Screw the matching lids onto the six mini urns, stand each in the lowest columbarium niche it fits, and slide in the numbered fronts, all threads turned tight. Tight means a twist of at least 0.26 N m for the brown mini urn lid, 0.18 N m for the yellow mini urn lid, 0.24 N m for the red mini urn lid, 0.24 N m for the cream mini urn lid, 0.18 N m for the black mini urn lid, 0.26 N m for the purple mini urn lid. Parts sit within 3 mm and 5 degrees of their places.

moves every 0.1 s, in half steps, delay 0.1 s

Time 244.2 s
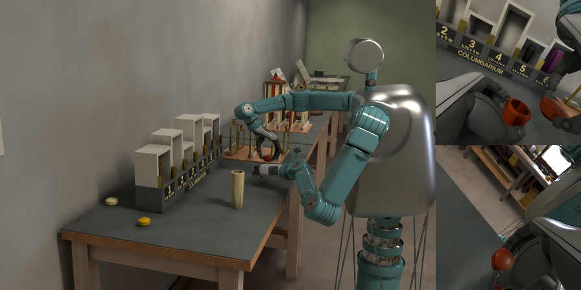C515 R559632719500600499600500494037t515520624i521572626m504572625e595574749 L556646710493538592600501507038t515481624i521427625m504429625e590641598

R516508508502474499500e502476503 L532516551500508500500t503486498i500510498m500504499
R509518506500484500500e500482500 L516520528t502487498i500509498m500503499
R504522502e498488497 L507520510t501489498i499508498
R501516502500498500500e498496497 L503514500
R500506500e498500497
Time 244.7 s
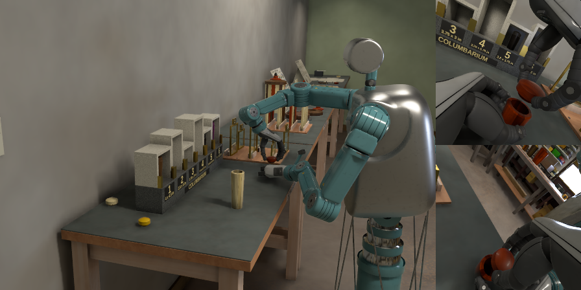C515 R562635721500600500599500511037t515520624i521572626m504572625e595570749 L562650719497538593600501503038t516481624i521427625m504429625e593642604

hold
hold
hold
R500508500t501517496i499489497m500494498 L498502501t501483497i500511498m500504499
R500516500t501522495i499486497m500492498 L498502501501500502500t501478495i500514497m501506498
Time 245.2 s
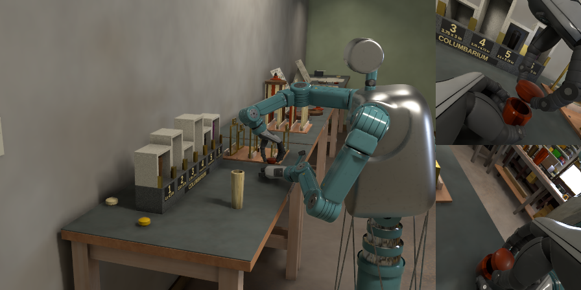C515 R562636721500600500599500511037t515520624i521572626m504572625e594570749 L562651719497538593600501503037t516481624i521427625m504429625e593642604

R500520500 Lt502477495i500515497m501507498
R500520500t502522495i500486497 L500502500501500502500t502475494i499516496
R500518500
R500514500 Lt501479495i499515496
R500510500 Lt501476494i500517496m500508498
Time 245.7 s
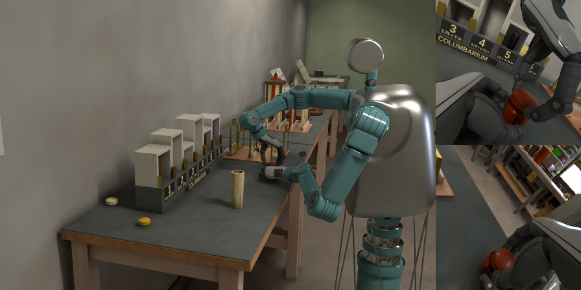C515 R562641721500600500599500511036t515521624i522572626m504572625e594573749 L562651719497537593600502503036t516480624i521428625m504429625e593642603

R502506499500504500500 Lt501478495i500515497m500507498
R502506499500524500500t502525493i498484495m501491497 Lt501479495i500514497
R503506500500548500500t503528492i498482495m501490497e512504519
R503506500498572501500t503531490i498480494
R502506499500590500500
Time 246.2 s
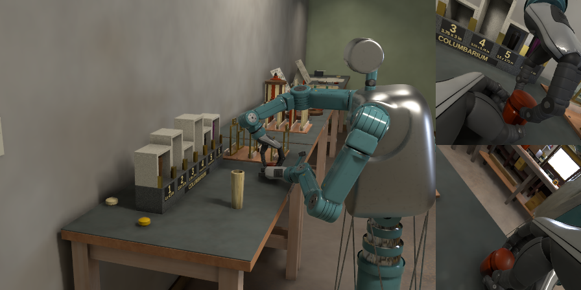C515 R562641721499600500598501480035t515521624i522571625m504571625e597574753 L562651719497537593600502503036t516480624i521428625m504429625e593642603

R502506499499600498500e541508554
R502506499499602498500
R502506499500602500500
R502506499500602500500e567496565 Lt500477495i499515496
R502506499498602501500
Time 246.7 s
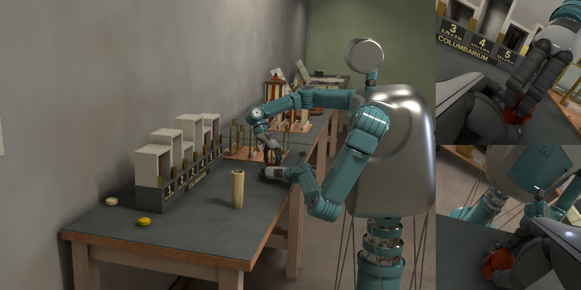C515 R563642720500600501545501411035t514521624i522571625m504571625e610575768 L562651719497537593600502503036t516480624i521428625m504429625e593642603

R502506499498602501500e575486556 Lt500479495
R502506499497602500500
R502506499499600498500e562472535
R500506500499588498500t505531490m501490497 Lt500478494
R500506500500574500500 Lt500479495
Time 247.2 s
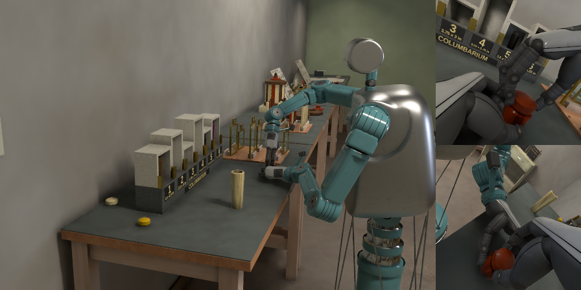C515 R562642720500600501460501408035t514521624i521571625m504571625e626569779 L562651719497537593600502503036t516480624i521428625m504429625e593642603

R500506500500566500500 Lt500476494i500516496
R502506499500562500500 Lt501473492i500518495m500509497
R503506498499558498500e511496504 Lt501470491i500520494m500510497
R503506498497556500500e520536513
R503506500500562500500 Lt501472492m500509497
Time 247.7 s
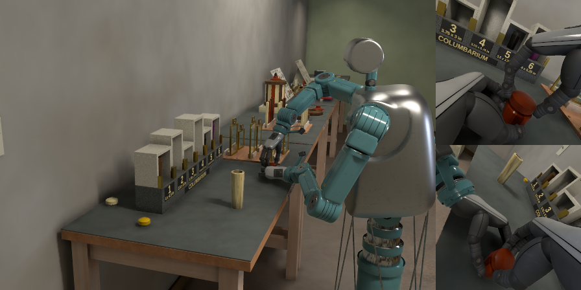C515 R562642720500600500418500442035t514521624i521571625m504571625e630565780 L562651719497537593600502503036t516479624i521428625m504429625e593642603

R500506500500574500500 Li499519495
R499506498500586500500 Lt501470491i499520494
R500506500500594500500
R500506500500598500500
R500506500500602500500e426524459
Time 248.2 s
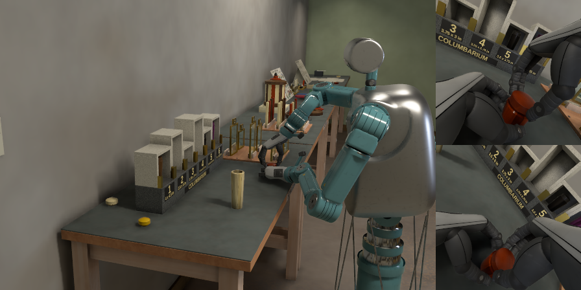C515 R562642720500600500401500515035t514521624i521571625m504571625e623575777 L562651719497537593600502503036t516479624i521428625m504429625e593642603

R500506500500602500500
R500506500500602500500t506531491e422524441
R500506500500602500500e427524435
R500506500500602500500e429496431
R500506500500598497500e435464431
